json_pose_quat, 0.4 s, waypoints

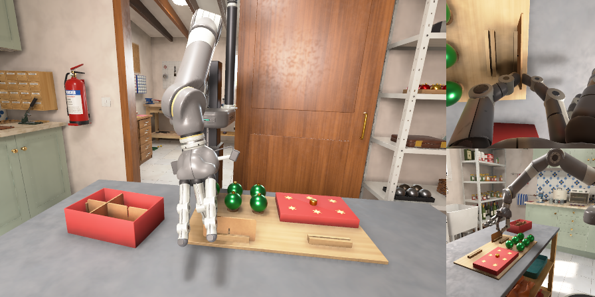R 703 261 68, 8 27 -96, 99 6 10, 0, tips 0 -12 175, 30 126 156, 0 8 178, -30 122 159. Camera 1202 390 370, -95 -20 -24, -21 98 3
{"arm": {"position": [0.703, 0.261, 0.068], "rotation": [0.060, -0.674, -0.725, -0.127], "gripper": 0.000, "thumb": [0.000, -0.012, 0.175], "index": [0.030, 0.126, 0.156], "middle": [0.000, 0.008, 0.178], "ring": [-0.030, 0.122, 0.159]}}

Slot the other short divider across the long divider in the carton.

{"arm": {"position": [0.703, 0.261, 0.084], "thumb": [0.000, 0.005, 0.167], "index": [0.030, 0.126, 0.155], "middle": [0.000, -0.019, 0.162], "ring": [-0.030, 0.126, 0.155]}}
